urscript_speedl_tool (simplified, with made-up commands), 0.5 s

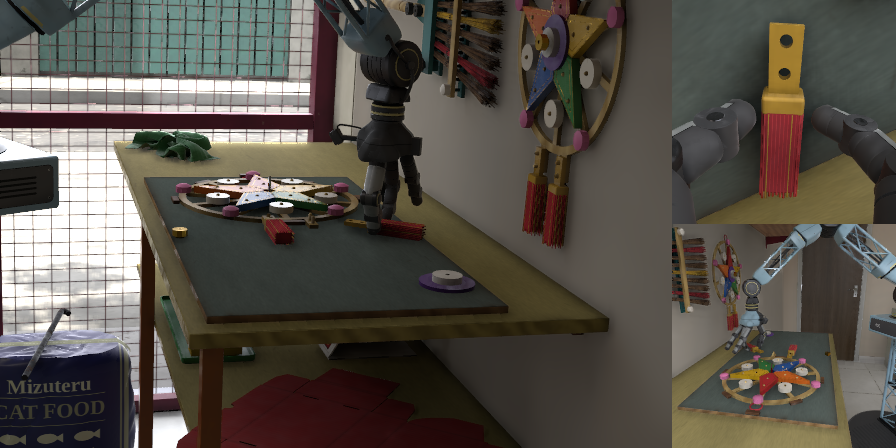R 105 477 1939, 0 100 0, 35 0 94, 40, tips 0 -33 176, 30 122 159, 0 31 178, -30 125 157. Base. Camera 517, 1 25 97, 100 -5 0

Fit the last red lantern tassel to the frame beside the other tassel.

speedl(in_tool([0.000, 0.000, 0.002, 0.00, 0.00, 0.00]), a=5)
rq_move(212)
set_thumb([0.000, 0.017, 0.000])
set_index([0.000, -0.002, 0.004])
set_middle([0.000, -0.018, 0.001])
set_ring([0.000, 0.000, 0.000])
set_base([0.000, 0.000, 0.000])
